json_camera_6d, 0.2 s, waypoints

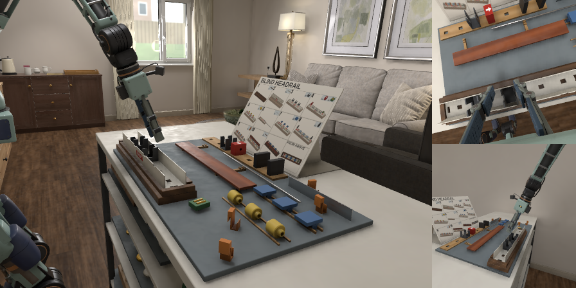R -184 -36 967, 29 86 43, 47 26 -84, 50. Base. Camera 371, 2 -96 -28
{"arm": {"position": [-0.184, -0.036, 0.967], "rotation": [0.837, -0.440, 0.325, 0.466, 0.263, -0.845], "gripper": 0.050}, "base": [0.000, 0.000, 0.000]}

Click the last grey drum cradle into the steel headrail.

{"arm": {"position": [-0.140, -0.043, 1.002], "rotation": [0.838, -0.437, 0.326, 0.466, 0.263, -0.845], "gripper": 0.050}, "base": [0.000, 0.000, 0.000]}
